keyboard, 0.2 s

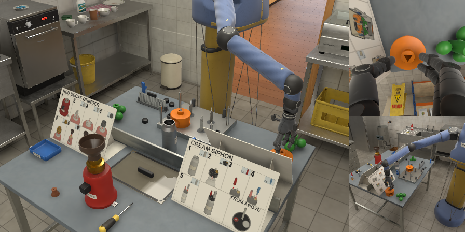R 529 1069 1378, -1 100 0, 72 0 70, 58, tips 0 -41 177, 15 39 178, -15 40 178. Base. Camera 1192, 0 54 84, 100 1 0

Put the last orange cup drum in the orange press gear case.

> d1 f16 w1 x8 thumb 0 3 0 index 0 -3 0 middle 0 -4 0
